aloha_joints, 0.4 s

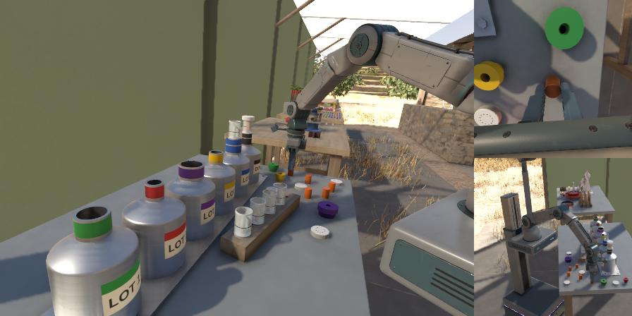R joints 8 61 -6 68 6 50 -50, 694 -122 40, 1 0 -100, 59 -81 1, 22. Torso joints 518. Base. Camera 16 622 338, 79 -55 -27, -56 -83 6
[0.135, 1.072, -0.101, 1.195, 0.112, 0.873, -0.880, 0.20, 0.518, 0.000, 0.000, 0.000]

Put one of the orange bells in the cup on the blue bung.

[0.099, 0.941, -0.105, 1.235, 0.100, 0.964, -0.843, 0.16, 0.518, 0.000, 0.000, 0.000]
